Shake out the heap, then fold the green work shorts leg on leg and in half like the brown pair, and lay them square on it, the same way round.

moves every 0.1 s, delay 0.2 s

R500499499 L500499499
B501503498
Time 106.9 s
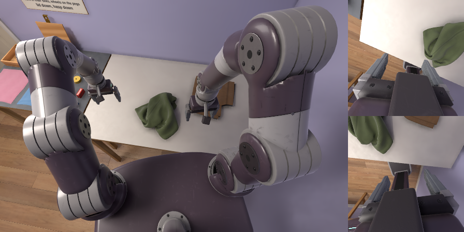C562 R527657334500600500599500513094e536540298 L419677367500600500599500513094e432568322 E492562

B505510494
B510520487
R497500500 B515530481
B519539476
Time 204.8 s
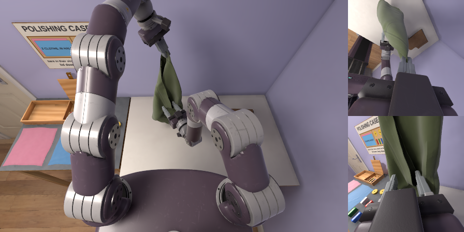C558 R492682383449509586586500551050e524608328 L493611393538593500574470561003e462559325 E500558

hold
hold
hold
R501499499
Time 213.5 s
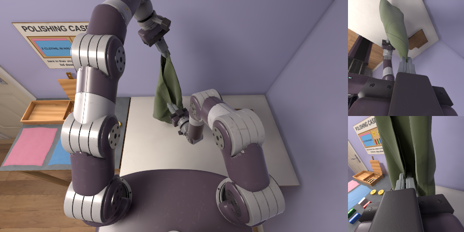C558 R494682385449509586586500551007e526608329 L493610393538593500574470561003e462559325 E500558

hold
hold
hold
hold
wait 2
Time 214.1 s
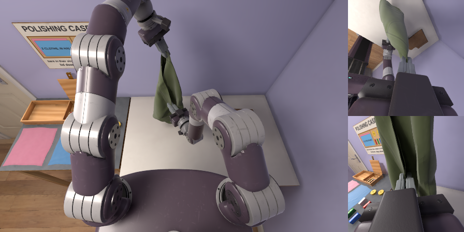C558 R494682385449509586586500551007e526608329 L493610393538593500574470561003e462559325 E500558

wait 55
R504498497499501500500 L500499498499496500500
R507497495498502499500 L499499498497492500500
R510497493497503498500 L499500498495487500500
R512496492496505498500 L499500498493484500500
R514496492496505498500 L498500498493483500500
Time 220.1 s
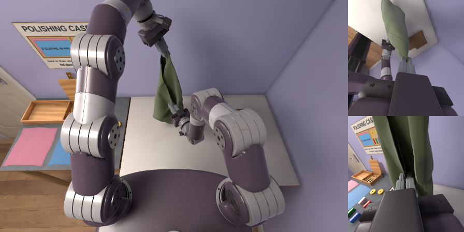C558 R497681383452512587587500549007e527605328 L493611393538593500566473570003e461559325 E500558

R514497492496505498500 L498501498493483500500
R513497492495505498500 L498501498493482500500
R513496491495505498500 L498501498493482500500
R513495491496506498500 L498500498493483500500
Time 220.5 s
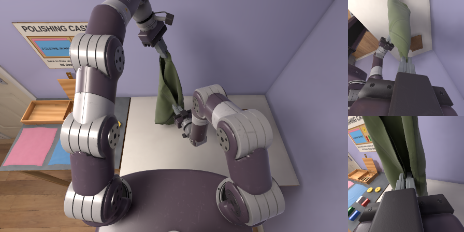C558 R503680380459520589591501542007e528600327 L492612393538593500545482587003e461559325 E500558

R513495491496506498500 L498500498493483500500
R512495490495505498500 L498501498493483500500
R512494490495505498500 L498501497494483500500
R511493489494504497500 L498501497493483500500
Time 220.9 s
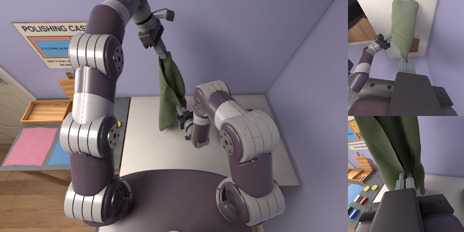C558 R509679377467527590594500535007e528593325 L491613393538593500521492597003e461559325 E500558

R509492487492502497500 L497501497493482500500
R508491486491501497500 L497502497493482500500
R507490485491501497500 L496502496493483500500
R506489484490500496500 L496503496493483500500
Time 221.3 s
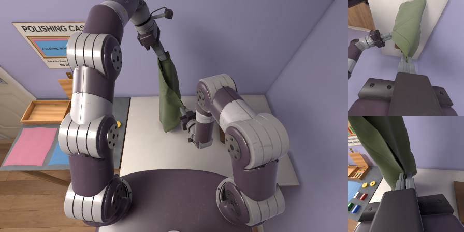C558 R513676372471539588595500531007e529584322 L490614393538593500494502600003e460558324 E500558

R506488483490500496500 L496502497493483500500
R506488483490500497500 L496502497493483501500
R505488483489500497500 L496502496493483501500
R505488483489500496500 L496503496493483500500
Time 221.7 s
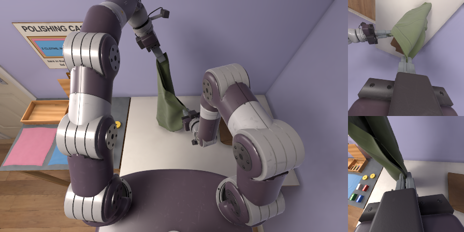C558 R516671365474553581595500531007e531571317 L488616392538593500469513594003e459557323 E500558

R505488483490500496500 L496503496493483500500
R505488483490500497500 L496503496493482500500
R505487484489500497500 L496503496493482500500
R505487485489500496500 L497503495493483500500
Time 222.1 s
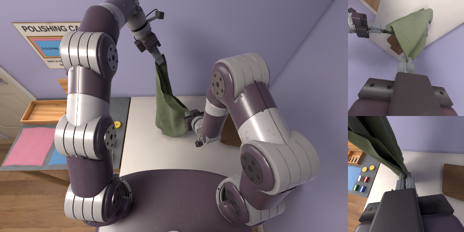C558 R518666358477566572595500530007e533559309 L486618391538593500445522581003e458556323 E500558

R504487486490499496500 L497503495493483501500
R504487486490499497500 L496504495492483501500
R504487486490500497500 L495504494492483500500
R504487487490500496500 L496504494493483500500
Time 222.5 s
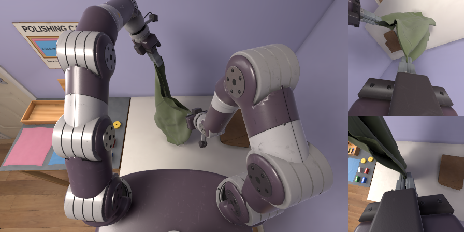C558 R520661352480577560595500531007e536548300 L485620390537593499426530561003e458556322 E500558

R503487487489500496500 L496504494492483501500
R503487487489500496500 L496504495492483501500
R503487488490500497500 L496505495492483500500
R504487489490500497500 L496505495492483500500
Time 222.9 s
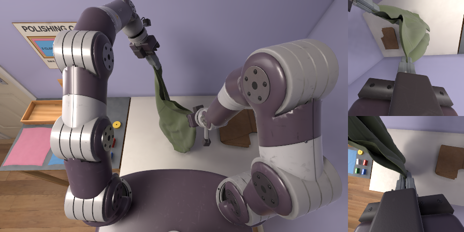C558 R521655347485587548595500531007e539541292 L483622388537593498413535536003e457555321 E500558

R505486490490500496500 L497504494493483500500
R503486490490499496500 L497504495493483501500
R502486490491497497500 L497504495492483501500
R502486491495494497500 L497504496492483501500
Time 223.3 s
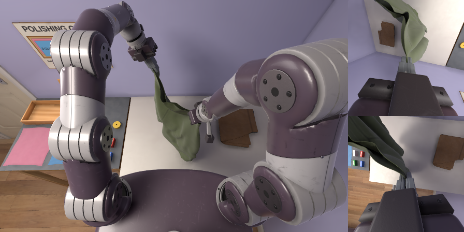C558 R523650342489593534595500531007e541537285 L481625386537593497408537508003e456555321 E500558

R501486493499491497500 L497504496492483501500
R501486494501490497500 L497504496492484501500
R501486495501489498500 L498504497492483501500
R501486495501489498500 L498504497493483501500
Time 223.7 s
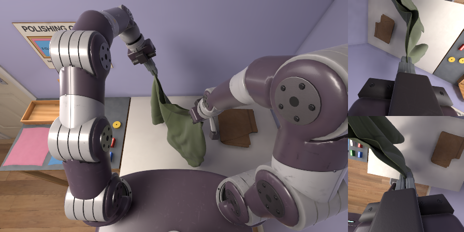C558 R524644339490595530591497542007e543535279 L480627385537593496409535480003e456555321 E500558

R502486494501489497500 L498504497493483501500
R502486495501490497500 L498503497492483501500
R501486495501490498500 L498504497492483501500
R501486495501490498500 L498504498493483501500
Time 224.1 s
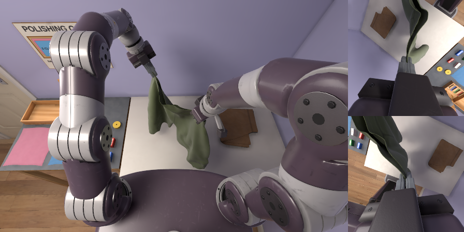C558 R524638337488595529583493556007e545533273 L479629385537593495417530453003e455555322 E500558

R501487495501490498500 L498503498493484501500
R501489496500491498500 L498502498494487501500
R501492497500494498500 L499501498496490500500
R500495498 L500500498498495500500
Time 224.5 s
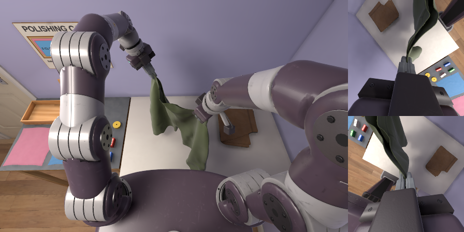C558 R525633336487595528573490567007e546533268 L478631385537593494430523432003e455556322 E500558

R500498498500499500500
hold
hold
hold
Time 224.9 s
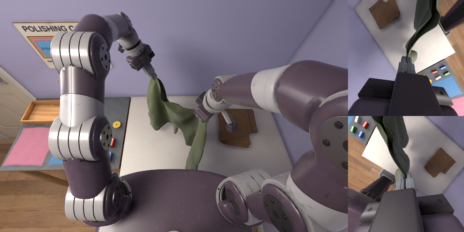C558 R525632336487595528571490569007e547533267 L478632384537593494433522429003e455556322 E500558

hold
hold
hold
hold
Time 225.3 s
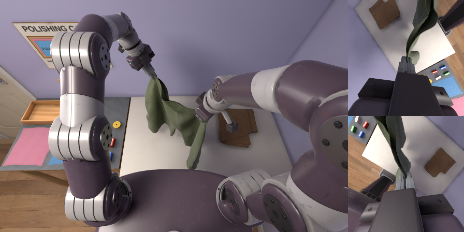C558 R525632336487595528571490569007e547533267 L478632384537593494433522429003e455556322 E500558

hold
hold
hold
hold
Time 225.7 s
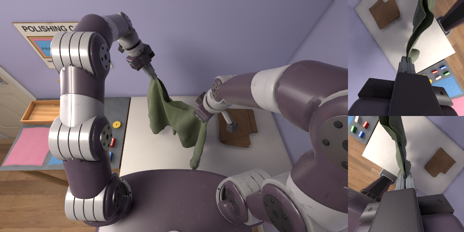C558 R525632336487595528571490569007e547533267 L478632384537593494433522429003e455556322 E500558

hold
hold
L499499499
R501499497 L498499500
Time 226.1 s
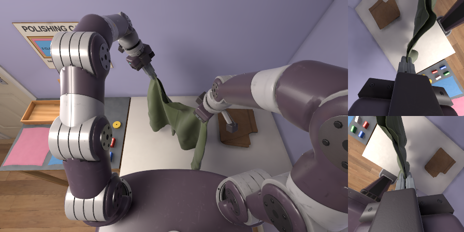C558 R525632336487595528571490569007e547533267 L478632384537593494433522429003e455556322 E500558

R502499496 L497499502
R502499496 L496499503
R502499497 L496499503
R502499497 L496499502
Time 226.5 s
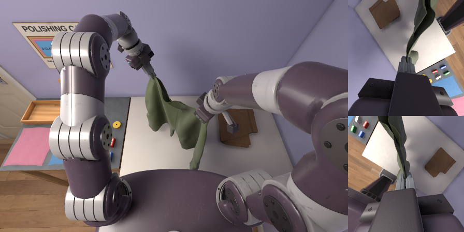C558 R525632335487595528571490569007e547533266 L477632386537593493433522429003e454557323 E500558

R503499496 L496498502
R503499495 L496498503
R503499495 L496499503
R502499496 L496499502
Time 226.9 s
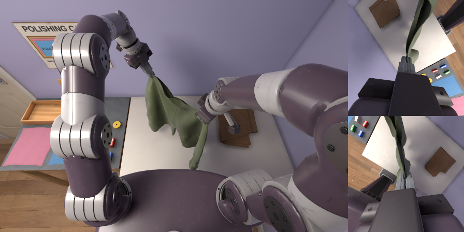C558 R526632334487595528571490569007e547533265 L475632387537593493433522429003e453558325 E500558

R502499497 L496499502
R503499496 L496499503
R503499496 L496499503
R502498496 L496499503
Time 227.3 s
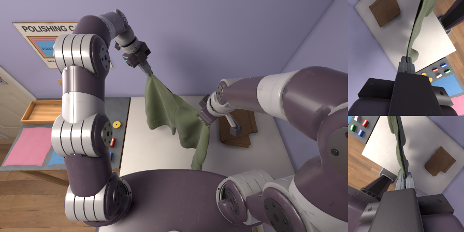C558 R527632333487595528571490569007e547533264 L474632389537593493433522429003e453560326 E500558

R503499496 L495498503
R500499499 L501498497
hold
hold
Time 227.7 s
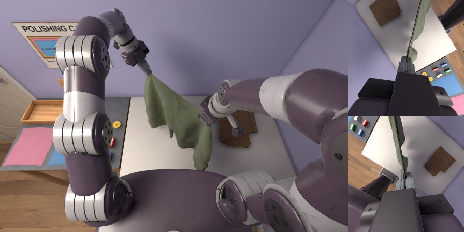C558 R528632333487595528571490569007e548533264 L473632390537593493433522429003e452561327 E500558

hold
hold
hold
hold
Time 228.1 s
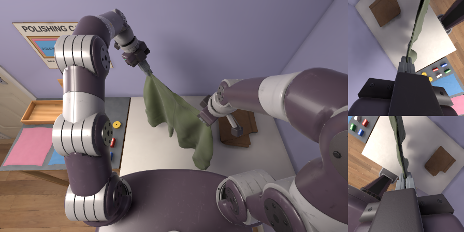C558 R528632333487595528571490569007e548533264 L473632389537593493433522429003e452560326 E500558

hold
hold
hold
hold
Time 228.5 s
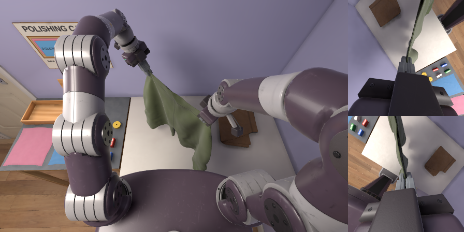C558 R528632333487595528571490569007e548533264 L473632389537593493433522429003e452560326 E500558

hold
hold
hold
hold
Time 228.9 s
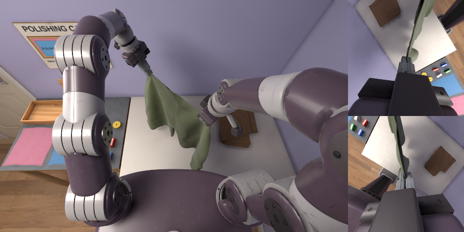C558 R528632333487595528571490569007e548533264 L473632389537593494433522429003e452560326 E500558

hold
hold
hold
hold
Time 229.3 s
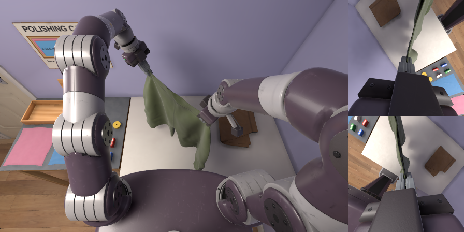C558 R528632333487595528571490569007e548533264 L473632389537593494433522429003e452560326 E500558

hold
hold
hold
hold
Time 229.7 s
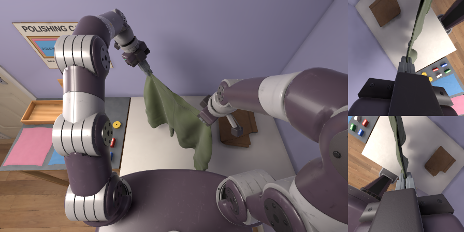C558 R528632333487595528571490569007e548533264 L473632389537593494433522429003e452560326 E500558

hold
hold
hold
hold
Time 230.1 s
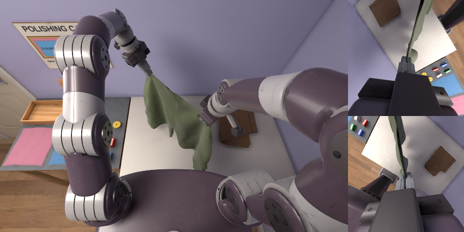C558 R528632333487595528571490569007e548533264 L473632389537593494433522429003e452560326 E500558

hold
hold
hold
hold
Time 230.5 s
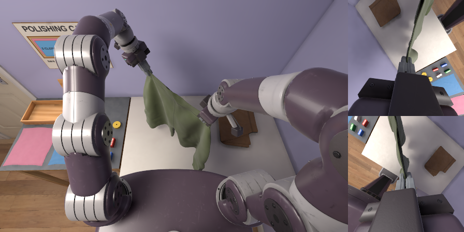C558 R528632333487595528571490569007e548533264 L473632389537593493433522429003e452560326 E500558

hold
hold
hold
hold
hold
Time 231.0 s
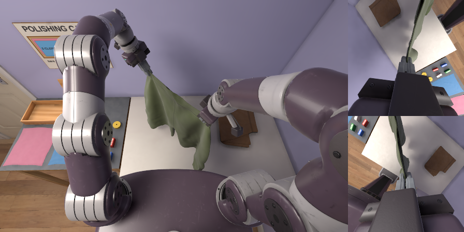C558 R528632333487595528571490569007e548533264 L473632389537593494433522429003e452560326 E500558

hold
hold
hold
hold
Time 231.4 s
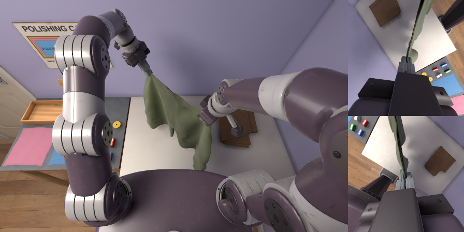C558 R528632333487595528571490569007e548533264 L473632389537593494433522429003e452560326 E500558

B500499498
B500492486
B499481468
B498472453
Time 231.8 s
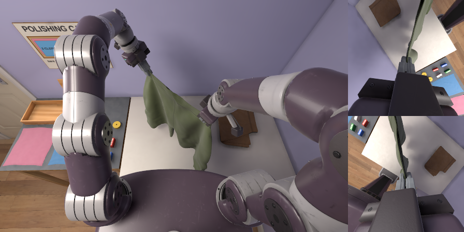C558 R528632333487595528571490569007e549533263 L473632389537593494433522429003e455560327 E500558

L510498498 B497467447
B497469449
B498476460
B499487478
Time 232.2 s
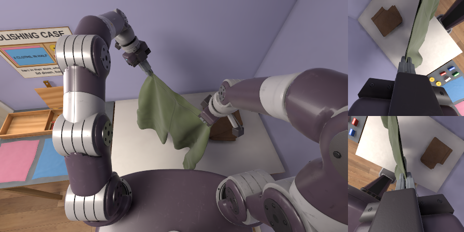C558 R529632332486595528572490569007e549533262 L474632389537593493433521429003e456560326 E500558

hold
hold
hold
hold
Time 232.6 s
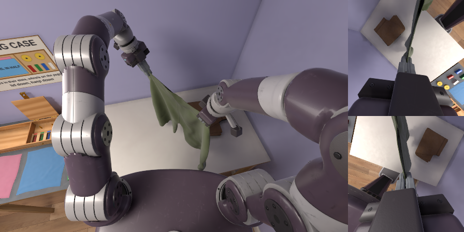C558 R526632333486595528571490569007e545533264 L472632389537593494433522429003e450560327 E500558

hold
hold
hold
hold
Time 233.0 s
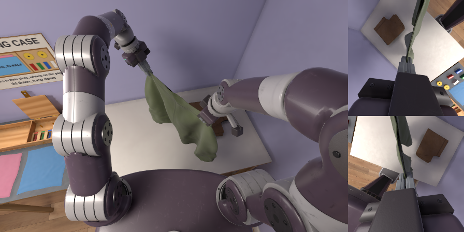C558 R528632332487595528571490569007e548533263 L474632389537593493433522429003e453560326 E500558

hold
hold
L500498499
R502499500 L502498501501500500500
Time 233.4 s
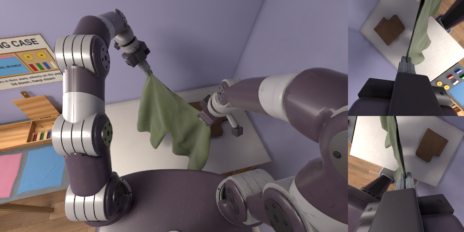C558 R528632333487595528571490569007e548533264 L473632389537593494433522429003e452560326 E500558

R502498502501501499500 L504497506503501499500
R501497506501503497500 L504496512506502498500
R499495510501505495500 L505496519510502496500
R498495513501505494500 L507496523512502495500
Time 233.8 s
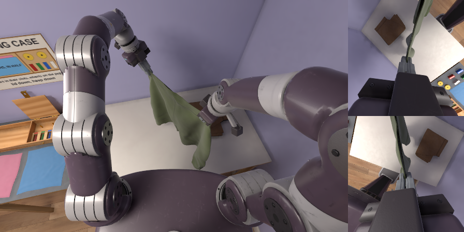C558 R528632334488595529572488568007e547532265 L474631392538593496433524430003e452561327 E500558

R498495515501505494500 L508495524513502495500
R499495514502506494500 L508494525513502495500
R499494514502506494500 L509494524513502495500
R499494513501505494500 L510494523513502495500
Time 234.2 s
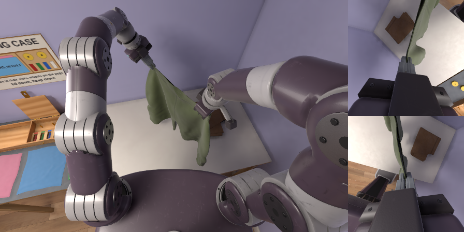C558 R527630340499595530576481562007e545533270 L478630402544589509432540438003e453563329 E500558

R499494514501505494500 L509493524513502495500
R499495514502505494500 L509494524513502494500
R499495514502506494500 L509494524513502494500
R499495513502505494500 L508494522512502495500
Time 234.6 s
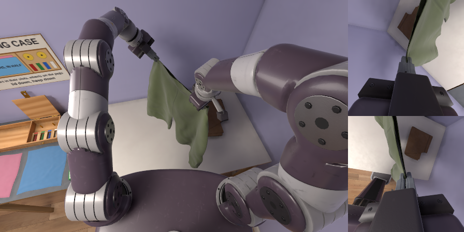C558 R527628347510594532579473556007e542533276 L481628412551583523433555449003e452567331 E500558

R499495510501504495500 L506494517510501496500
R500496505501503497500 L504496510507500497500
R500498501 L502497503
hold
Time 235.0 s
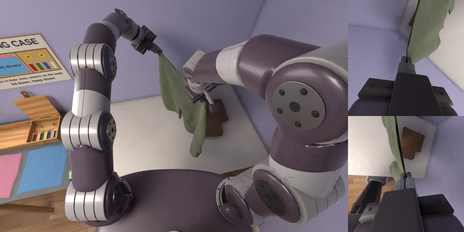C558 R526627353519593532580466549007e540535280 L485626421557575533436566460003e452570333 E500558

hold
hold
hold
hold
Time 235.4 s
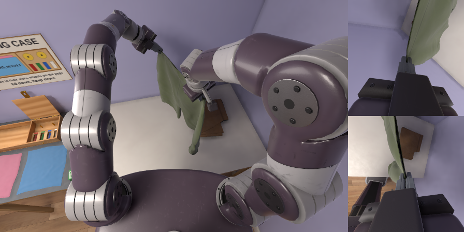C558 R526627353520592533580465549007e539535281 L485626422557574535437567461003e452570333 E500558

R520482510 L522481509
R533470518 L536470516501501500500
R509490502499500500500 L511491500
R472520480 L473521479
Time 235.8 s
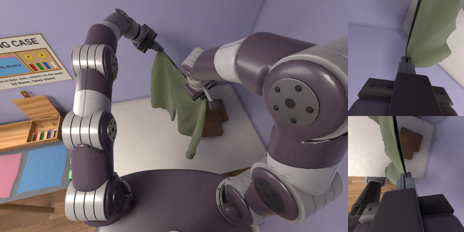C558 R532622356520592533580466549007e543534280 L491621425557574535437567461003e457575337 E500558

R450533467 L448533466
R448531467 L447531466
R475512484 L476513484499500501500
R508493503 L508494504
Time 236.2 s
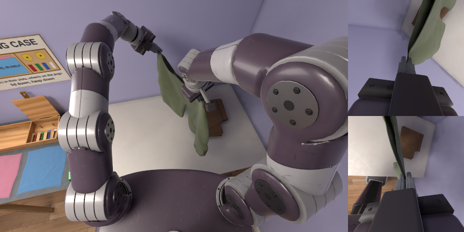C558 R519630349521593532580465549007e535536282 L478630416558573535437568462003e447566329 E500558

R527484514 L527484514
R530483515 L531481515
R526481513 L527480514
R521480512 L522479512
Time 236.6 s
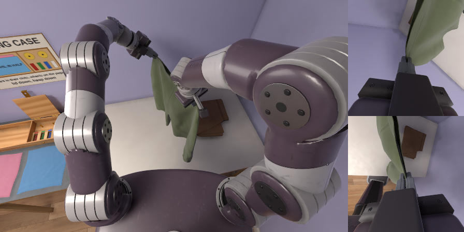C558 R523628351520593532580466549007e539535281 L482628418557575534436566461003e452568332 E500558

R520480512 L521479512
R521480512 L522480513
R523481513 L525480515
R514489508501500500500 L515489508
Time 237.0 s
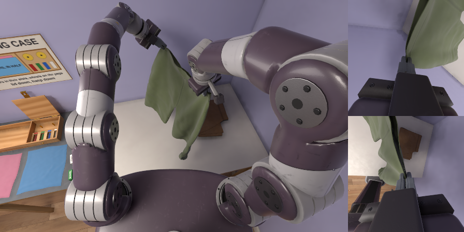C558 R532620357519593532580466549007e542534280 L492619425557575534436566461003e457575337 E500558

R496504496 L495505495
R480514485 L479514485
R473516480 L472516479
R472516481 L471516479
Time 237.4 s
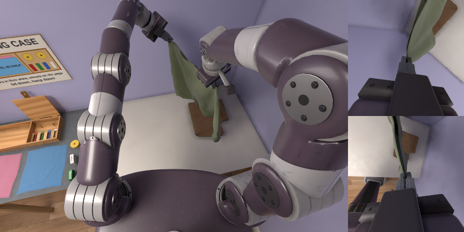C558 R535618359519593532580467549007e542533279 L495617427557575535436567461003e457578337 E500558

R475517483 L474517482
R477518485 L476518485
R477519485 L477518486
R477518484e487502507 L477517485
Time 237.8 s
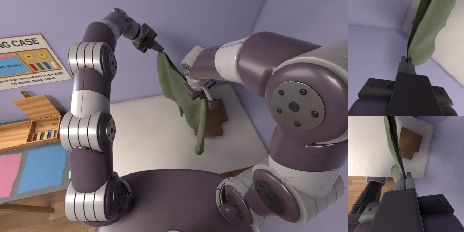C558 R524626352520592533580465549007e539535281 L484626419557574535436567462003e451567331 E500558

R483513487e489501505 L482512487
R500499497e499499501 L500498497
R517487508 L518486508
R526481513 L527481513
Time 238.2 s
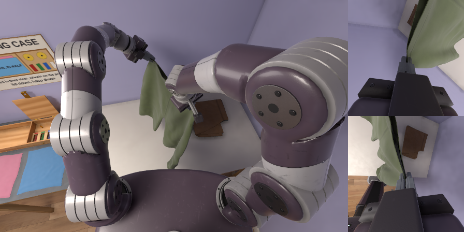C558 R516634346520592532580465549007e536536282 L475633414557574535436567461003e448566329 E500558

R527481514 L528481514
R525481514 L526480514
R523480513 L524479514
R523480513500500499500 L522480513
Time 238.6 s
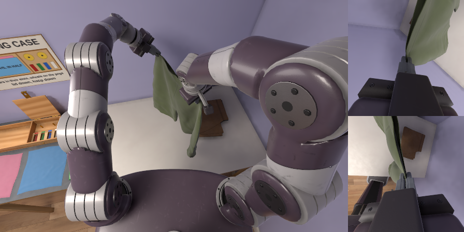C558 R525626353519593532580467549007e540534280 L485626420557575534436566461003e453569333 E500558

R523480513 L523480513501500499500
R522482512 L523481513e512546520
R509493504 L509493504e504520508
R490507493 L490508492e494481491
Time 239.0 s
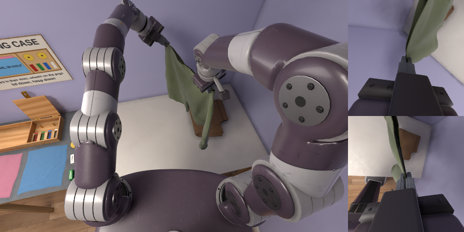C558 R536618359519593532580467550007e543534280 L495617427557575534436566461003e459582339 E500558

R478514485 L478513485
R475516482 L474515481
R476515483 L474516482
R478516485e491500505 L477517484
